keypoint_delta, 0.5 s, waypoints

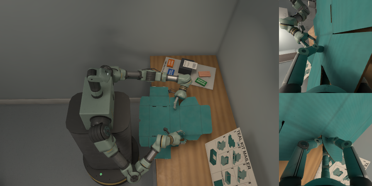R 308 1452 630, 71 59 38, 66 -75 -8, 12, tips 0 -14 147, 12 7 146, -12 7 147. L 273 1433 843, -35 45 -82, -42 71 57, 0, tips 0 2 146, 10 -6 142, -6 -5 147. Base. Camera 2356, 0 82 57, 100 0 0

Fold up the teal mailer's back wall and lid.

R484485494494512488501505493t500498501i500500500m500500500 L493530512487511506520453472t500472478i474516478m535523463 B500500500
